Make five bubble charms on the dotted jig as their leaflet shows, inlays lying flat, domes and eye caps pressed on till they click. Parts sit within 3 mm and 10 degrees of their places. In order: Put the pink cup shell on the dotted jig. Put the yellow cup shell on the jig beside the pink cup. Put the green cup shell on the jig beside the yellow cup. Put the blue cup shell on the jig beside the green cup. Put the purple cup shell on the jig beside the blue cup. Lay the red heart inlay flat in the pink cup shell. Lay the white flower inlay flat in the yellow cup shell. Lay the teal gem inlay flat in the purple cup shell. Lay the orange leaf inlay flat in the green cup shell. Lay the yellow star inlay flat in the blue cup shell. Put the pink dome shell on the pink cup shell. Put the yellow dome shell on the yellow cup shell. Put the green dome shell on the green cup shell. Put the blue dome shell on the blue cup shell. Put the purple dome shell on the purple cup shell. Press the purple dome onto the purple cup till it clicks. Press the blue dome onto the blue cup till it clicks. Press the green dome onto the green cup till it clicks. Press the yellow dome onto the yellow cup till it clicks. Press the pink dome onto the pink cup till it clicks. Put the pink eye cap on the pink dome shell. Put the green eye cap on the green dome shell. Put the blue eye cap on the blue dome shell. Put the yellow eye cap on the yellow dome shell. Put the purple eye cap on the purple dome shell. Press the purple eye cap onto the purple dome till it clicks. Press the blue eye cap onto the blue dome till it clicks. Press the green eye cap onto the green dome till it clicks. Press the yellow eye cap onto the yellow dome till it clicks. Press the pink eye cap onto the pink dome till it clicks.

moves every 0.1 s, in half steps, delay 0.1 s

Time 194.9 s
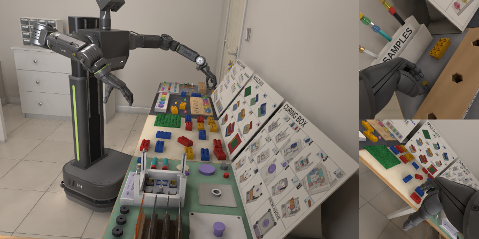C521 R445584509500600500600500506081t513490603i518589604m503590605r489590602l476588586e360531546 L565621742500600500407500537020t513477605i520445605m505445605r492466556l482467550e476550767

L498512501
hold
hold
L498502501
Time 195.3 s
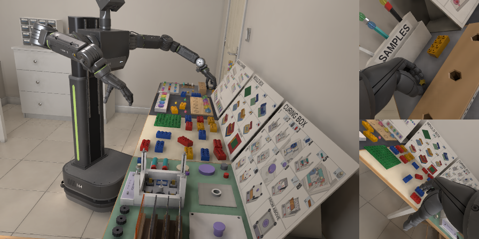C521 R445584509500600500600500506081t513490603i518589604m503590605r489590602l476588586e360531546 L565623742500600500407500537020t513477605i520445605m505445605r492466556l482467550e477551766

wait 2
Lt500494499i500504500m500504500
L497502499t500494500
Li500505500m500504501
Lt500495500i500505500m500504500
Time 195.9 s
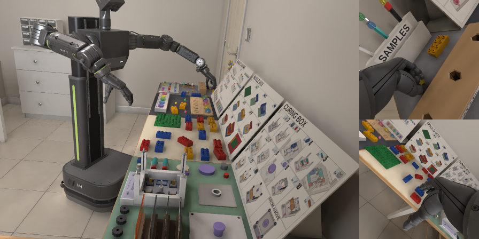C521 R444584509500600500600500506081t513490603i518589604m503590605r489590602l476588586e360531546 L565623742500600500407500537014t512475605i520447605m505448605r492466556l482467550e477551766

Lt501494499i500505500m500505500
Lt501493499i500505500m500505500
Lt501496499i500501500m500501500
Lt501492498i499502499m500501499r500500499l500500499
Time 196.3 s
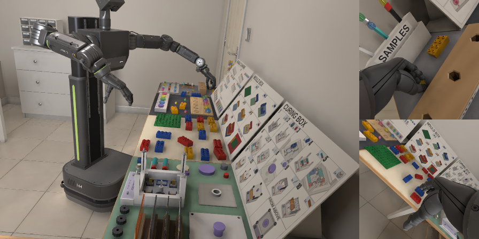C521 R444584509500600500600500506081t513490603i518589604m503590605r489590602l476588586e360531546 L565623741500600500407500537009t512473605i520452606m505452606r492466556l482467550e477551766

Lr500500497l501500498
Lt501491498i499503499m500503499
Ll501500498
Lr500500498l500500498
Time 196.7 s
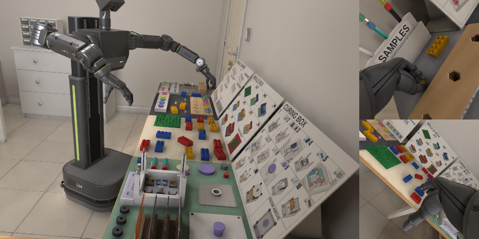C521 R444584509500600500600500506081t513490603i518589604m503590605r489590602l476588586e360531546 L565623741500600500407500537008t512472605i520452606m505451606r492466553l483467549e477551766

hold
hold
Lm500503498r500499498l500499499
hold
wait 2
